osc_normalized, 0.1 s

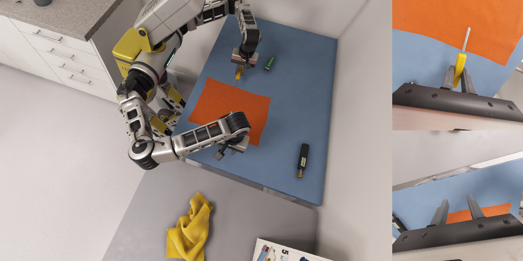R 468 -283 981, 0 0 -100, -100 0 0, 44. L 407 152 929, -1 0 -100, -100 -9 1, 17. Base. Camera 441 -593 1719, -13 42 -90, 93 36 3

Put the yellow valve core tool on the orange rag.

[0.000, 0.000, 0.000, 0.000, 0.000, 0.000, 0.21, 0.044, -0.134, 0.000, 0.002, 0.007, -0.017, 1.00, 0.000, 0.000, 0.000]
